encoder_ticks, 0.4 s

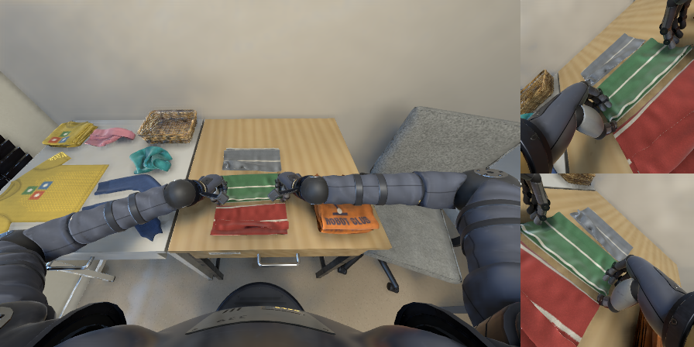R joints 69 42 -102 118 23 -60 85, 475 -76 837, 3 11 -99, 97 24 6, 29, tips 15 25 124, 21 68 125, 4 69 125, -13 69 121, -28 71 109. L joints 39 52 -67 123 23 -62 63, 466 142 835, 3 -11 -99, -98 21 -5, 29, tips 15 -25 124, 21 -69 125, 4 -69 126, -12 -69 122, -27 -71 109. Torso joints 703. Base. Head 0 52. Camera 125 0 1407, 61 0 -79, 0 -100 0
2838,2524,889,3396,2307,1367,3019,29,15,25,124,21,68,125,4,69,125,-13,69,121,-28,71,109,2491,2637,1281,3442,2309,1338,2761,29,15,-25,124,21,-69,125,4,-69,126,-12,-69,122,-27,-71,109,703,0,0,2048,2049,2640

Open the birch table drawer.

2863,2514,888,3401,2412,1332,2985,28,15,24,124,20,68,126,4,69,125,-13,69,121,-28,70,109,2514,2631,1277,3453,2382,1276,2741,29,15,-25,124,21,-69,125,4,-69,126,-12,-69,122,-27,-71,109,703,0,0,2048,2047,2640
